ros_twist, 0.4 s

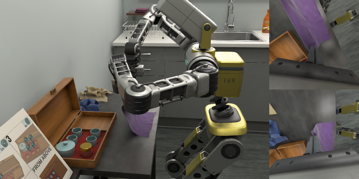R 371 -72 924, -1 0 -100, -100 0 1, 2. L 375 120 923, -11 -10 -99, -71 71 0, 2. Base. Camera 178 1212 1452, 13 -91 -38, -99 -13 -3

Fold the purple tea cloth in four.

right_twist: {linear: {x: 0.087, y: 0.001, z: -0.044}, angular: {x: 0.00, y: 0.00, z: 0.00}}
right_gripper: {position: 0.001}
left_twist: {linear: {x: 0.085, y: 0.001, z: -0.047}, angular: {x: 0.00, y: -0.01, z: 0.00}}
left_gripper: {position: 0.000}
cmd_vel: {linear: {x: 0.000, y: 0.000}, angular: {z: 0.000}}
